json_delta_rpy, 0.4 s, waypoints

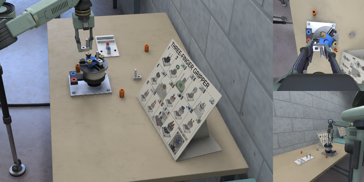R 602 -68 207, 1 0 -100, 95 31 1, 34. Base. Camera 923 -1683 1139, -5 81 -58, 100 8 3

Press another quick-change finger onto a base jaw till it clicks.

{"arm": {"position": {"x": -5.8, "y": -4.0, "z": -23.6}, "rotation": {"roll": 0.1, "pitch": 0.4, "yaw": -3.2}, "grip": 0.20}, "base": {"forward": -0.2, "left": 0.0, "turn_left": 0.0}}
